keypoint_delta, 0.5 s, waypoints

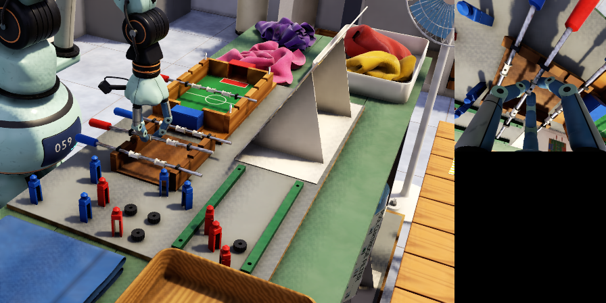R -144 637 1111, 0 100 0, 42 0 91, 17, tips 0 -9 147, 17 11 149, -16 11 148. Base. Camera 726, 3 52 85, 100 -6 0

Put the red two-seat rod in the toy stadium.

R531466578506499514493499487t500511495i491493496m509493496 B500500500
